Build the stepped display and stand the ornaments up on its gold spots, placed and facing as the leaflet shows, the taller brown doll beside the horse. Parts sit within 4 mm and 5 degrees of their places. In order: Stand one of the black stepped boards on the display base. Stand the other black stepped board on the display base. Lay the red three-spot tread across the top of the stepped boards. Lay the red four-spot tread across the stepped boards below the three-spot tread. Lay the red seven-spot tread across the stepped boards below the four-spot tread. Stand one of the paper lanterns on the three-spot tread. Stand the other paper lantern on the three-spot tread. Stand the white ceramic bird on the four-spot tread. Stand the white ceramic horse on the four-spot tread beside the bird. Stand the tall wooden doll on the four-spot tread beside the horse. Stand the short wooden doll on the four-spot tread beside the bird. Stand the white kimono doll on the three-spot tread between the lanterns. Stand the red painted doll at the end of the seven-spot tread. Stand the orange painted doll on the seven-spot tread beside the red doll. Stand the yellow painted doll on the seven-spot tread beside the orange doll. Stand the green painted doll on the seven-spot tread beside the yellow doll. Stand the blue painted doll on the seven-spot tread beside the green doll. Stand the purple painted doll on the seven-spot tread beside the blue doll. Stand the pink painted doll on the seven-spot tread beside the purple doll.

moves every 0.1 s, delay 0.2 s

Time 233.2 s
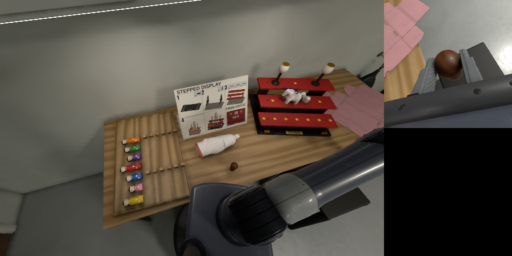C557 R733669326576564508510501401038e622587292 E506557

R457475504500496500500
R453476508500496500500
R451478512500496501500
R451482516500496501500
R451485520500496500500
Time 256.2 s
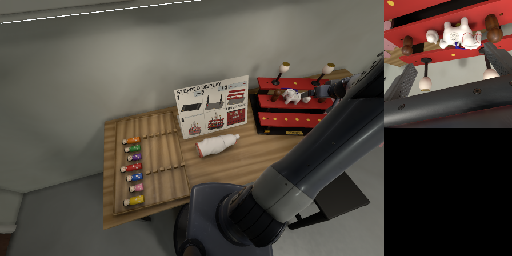C557 R642632382513580559401514503109e583541297 E506557

R458501493496482498500
R459502493496482498500
R459502493496482498500
R458503493496482499500
R459503493496482499500
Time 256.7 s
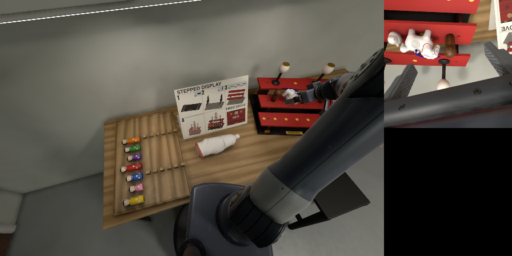C557 R619633378497584555407517468109e574536294 E506557

R458503492497482499500
R458504491497482499500
R459505490497482498500
R460506490497482498500
R461506489497482499500
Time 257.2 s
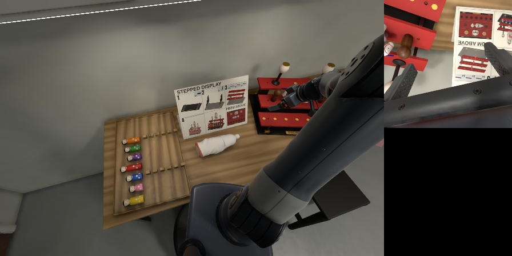C557 R596635373483587546423517438109e567532292 E506557

R462507488497482499500
R463509488497482499500
R465510488497482499500
R467511488497482499500
R468513487496482499500
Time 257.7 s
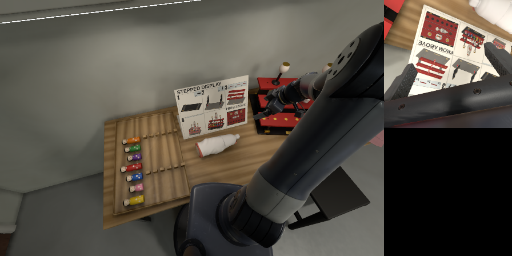C557 R578639368473590534446515417109e563531292 E506557

R470515487496482499500
R472517488497482499500
R474520489497482499500
R476522490497482499500
R477524490497482499500
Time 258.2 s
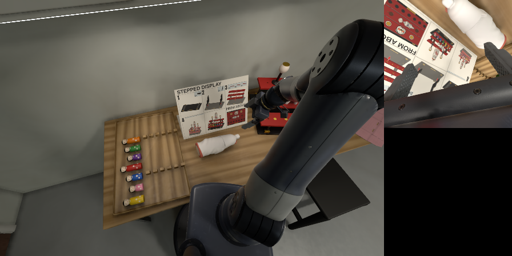C557 R561648361466592517478510403109e559532296 E506557

R479526490497482499500
R480529490496482499500
R481531491496483499500
R482534490497483499500
R483535490497484499500
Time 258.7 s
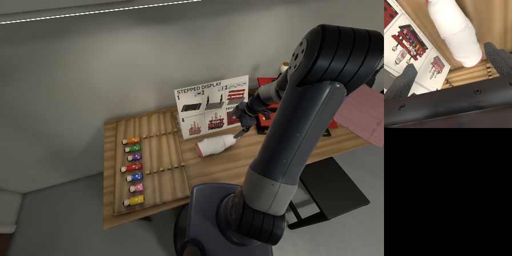C557 R549662356465594499513504401109e557538308 E506557

R486534492498489499500
R488530494499494500500
R492522496500498500500
R496515497
R498506498
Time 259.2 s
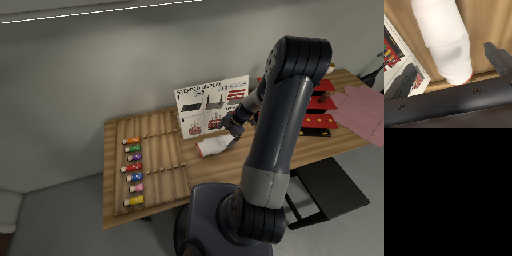C557 R541680352468594488533499406109e554548321 E506557

R499501499
hold
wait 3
R501500500
R502500500
hold
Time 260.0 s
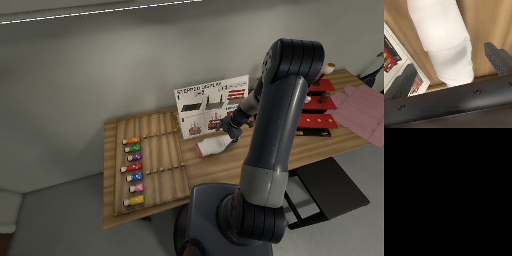C557 R540683352468594488533500406109e554551324 E506557

hold
hold
R497506498
R495514497
R493521496
R491524496
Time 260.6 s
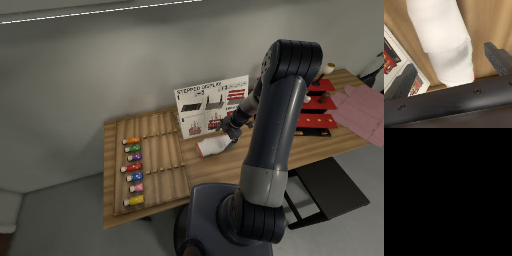C557 R540685352468594488533499406109e554552325 E506557

R492523496
R493520497
R495516497
R496512498
R498506498
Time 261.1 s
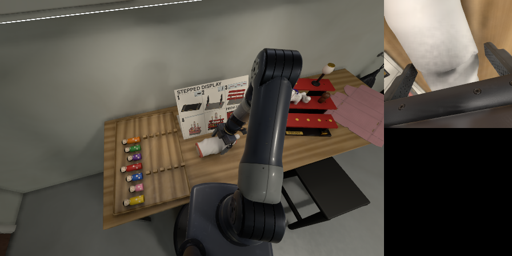C557 R535697350468594488533499406109e552561332 E506557

hold
hold
R501499499501500500460
R501499499501500500460
R500499499500500500460
R500499500500500500460
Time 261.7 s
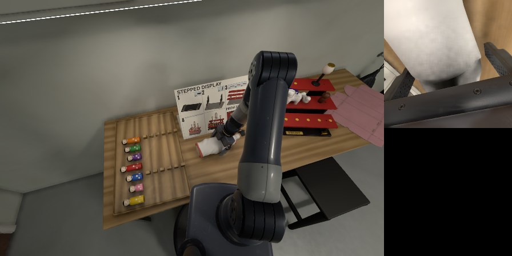C557 R535700350468594489533500406109e552563334 E506557

R500500500500500500460
R500500500500500500490
R500500499500500500490
R500500499500500500490
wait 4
R500492499
R500483499
R499475499499502500500
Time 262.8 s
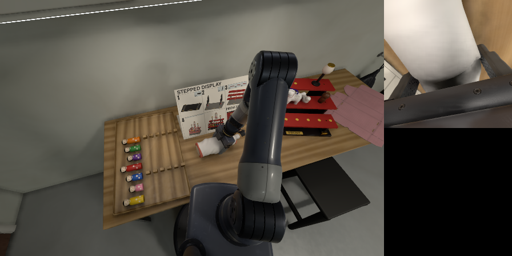C557 R535700350468594489533500406089e552563334 E506557

R500471498496506500500
R500467497493509500500
R500466496492511500500
R500465495490513499500
R500465493489514498500
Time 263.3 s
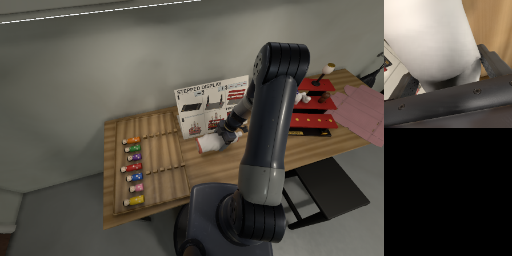C557 R534685349467593485523493403089e550551325 E506557

R501468493489514497500
R501471492488514496500
R502474492488514496500
R501477492488513496500
R500480494488513495500
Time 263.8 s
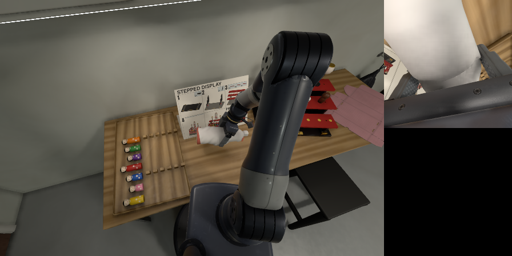C557 R534669345468591475496472404089e549542316 E506557

R499484495488513495500
R499487495488513495500
R498489496489513495500
R496491497488513495500
R496493497488513496500
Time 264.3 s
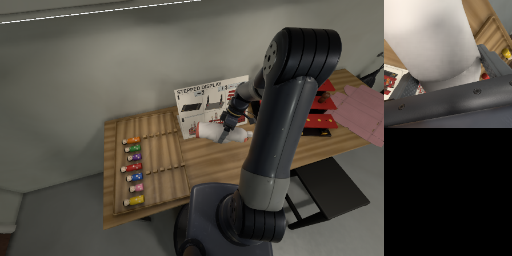C557 R534660342468587462469453417089e548541314 E506557

R496494498488513496500
R496495498489513496500
R495495498489513496500
R494494497488514496500
R495494498488514496500
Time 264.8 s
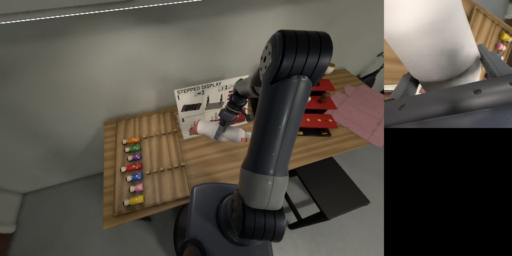C557 R532657341465580452446441440089e548544317 E506557

R496494498488513496500
R496493498489513496500
R495492497489513496500
R496492497488513496500
R496492498488513496500
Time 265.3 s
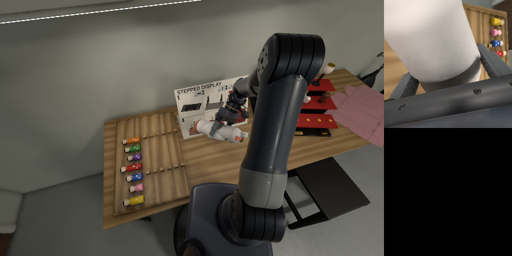C557 R529655341459573445430436468089e549546320 E506557

R496491498488513495500
R497491498488513495500
R497491498488513496500
R497492498488512496500
R497493499487512496500
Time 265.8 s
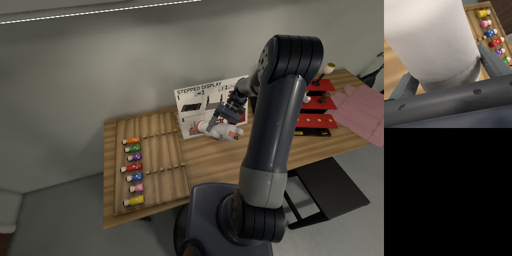C557 R526651340450563440420441505089e550548322 E506557

R497493499487512496500
R498493500487512496500
R498494500487512496500
R498496501487512496500
R498498501487512496500
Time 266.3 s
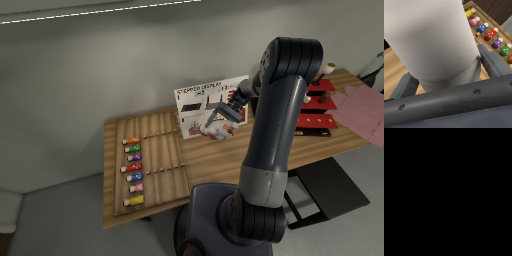C557 R524647340440552439420453537089e553551324 E506557

R497501501487512496500
R497504502487512497500
R498508503487512497500
R498511503487512496500
R498515503487513496500
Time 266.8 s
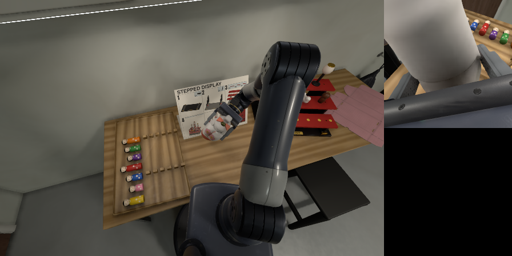C557 R523648341431543441428470562089e555554327 E506557

R498520503488513497500
R498525503489512497500
R498528503490511497500
R498529501492509497500
R499529500495506498500
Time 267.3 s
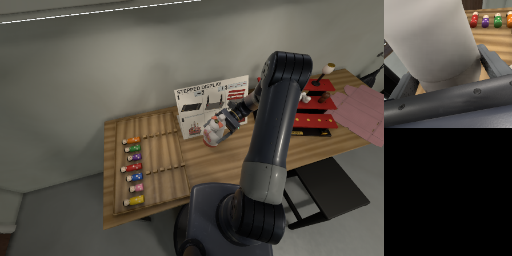C557 R522658343421535450444492582089e560564333 E506557

R500522499
R500515499
R501507499
hold
hold
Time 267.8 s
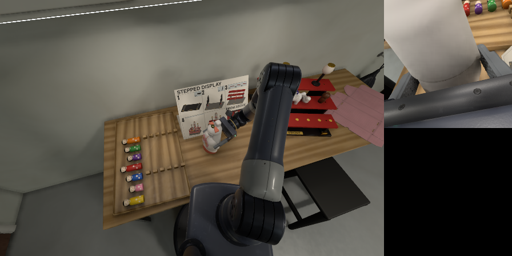C557 R521673344417533454452501588089e563576339 E506557

R500498499
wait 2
R500502499
R500506498500500499500
R500508498
R501506499
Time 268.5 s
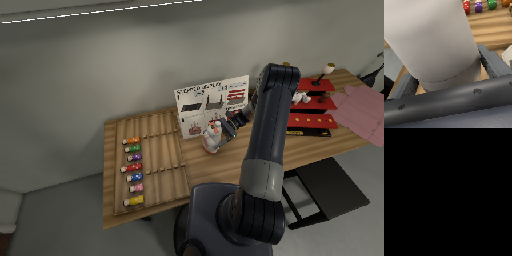C557 R521674344417533454452501588089e562577339 E506557

R501503499
hold
R500499499
hold
R500500499499500500521
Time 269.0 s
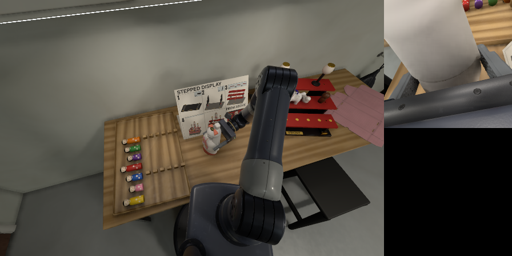C557 R521677344418534454452501588089e563578340 E506557

hold
R500499499500500500500
hold
hold
hold
hold
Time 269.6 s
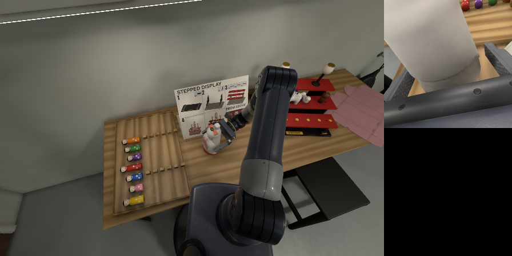C557 R521677344418534454452501588110e563578340 E506557

hold
hold
R501499500
R507497503
R515494506
R523490511
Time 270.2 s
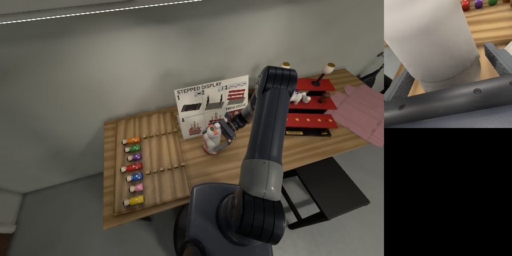C557 R521676344418534454452501588110e563578340 E506557

R529488515
R534485518501498500500
R534484518503496499494
R528484515505492498500
R521485512507487497500
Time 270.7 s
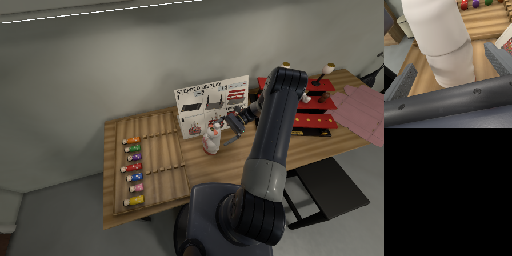C557 R536670352419534453450500587110e571578337 E506557

R513486510508484496500
R509486509508484496500
R505486508508484496500
R502485507508483496500
R498485506508483496500
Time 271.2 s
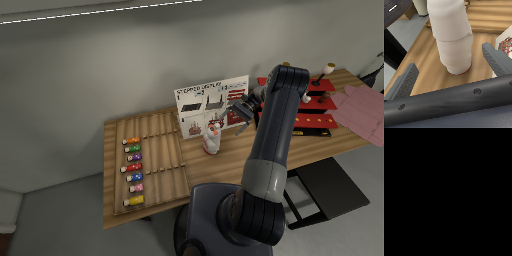C557 R545662359435546440430493571104e566574337 E506557

R495485505507483496500
R489486503506482497500
R484487501505482498500
R480487499505482498500
R477488498505482498500
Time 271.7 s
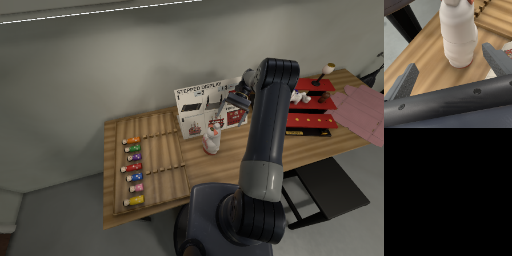C557 R542655362461559429410491542104e554568337 E506557

R474490497504482498500
R472492496504482499500
R471493496504482499500
R471493497504482498500
R472494498503482497500
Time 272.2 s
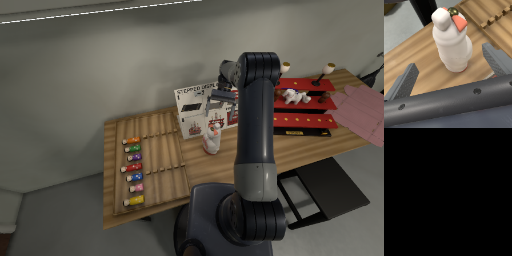C557 R530650361486565426401492512104e541564335 E506557

R472495499503482497500
R473495499504482498500
R473496499504482498500
R475497499503481497500
R476499499502481496500
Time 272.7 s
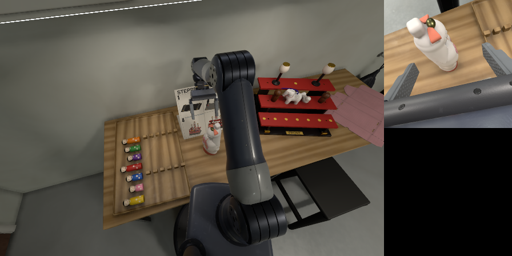C557 R513647360517571431404497473104e521562330 E506557

R479501498501482496500
R483503497501482496500
R489507496499482496500
R494510495497483496500
R501514494495483495500
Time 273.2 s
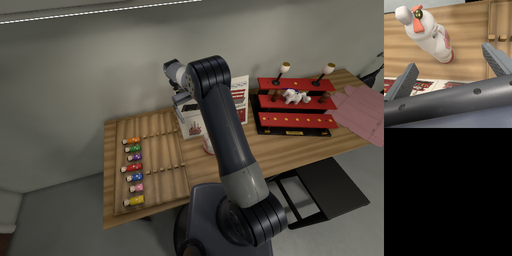C557 R501648360545570445419505441104e507565327 E506557

R508517493493484494500
R515520491491485494500
R520521490491487495500
R524520487493491496500
R524518486496495498500
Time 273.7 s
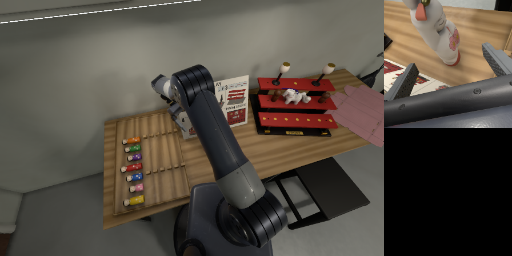C557 R503656357565559453439504421104e501570327 E506557

R520514488
R513508492
R507503495
R502501498
hold
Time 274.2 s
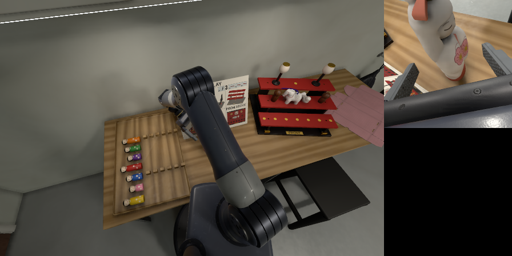C557 R514665351572553455447500415104e502571328 E506557

hold
R506503496
R512507492500499500500
R518510489
R520512487
